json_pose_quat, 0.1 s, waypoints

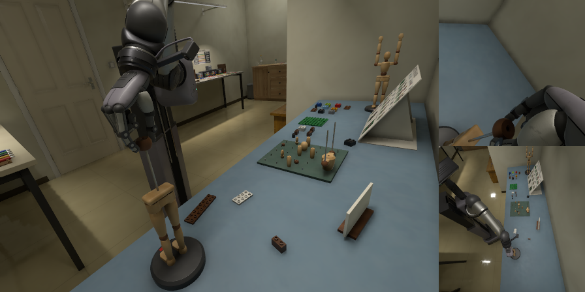R 229 -633 1025, 6 2 -100, -34 -94 -4, 14, tips 12 20 105, 12 56 105, 5 37 56, -9 35 50. Base. Camera 432 -922 1143, -22 89 -40, 98 19 -12
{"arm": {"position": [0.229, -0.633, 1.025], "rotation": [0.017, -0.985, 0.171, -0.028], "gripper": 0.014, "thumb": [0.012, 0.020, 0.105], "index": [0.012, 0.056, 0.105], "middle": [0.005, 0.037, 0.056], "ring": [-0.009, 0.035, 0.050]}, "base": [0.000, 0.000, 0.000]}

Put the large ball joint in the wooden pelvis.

{"arm": {"position": [0.229, -0.633, 1.005], "rotation": [0.009, -0.983, 0.170, -0.070], "gripper": 0.000, "thumb": [0.013, 0.026, 0.104], "index": [0.013, 0.051, 0.104], "middle": [0.005, 0.036, 0.057], "ring": [-0.009, 0.034, 0.051]}}
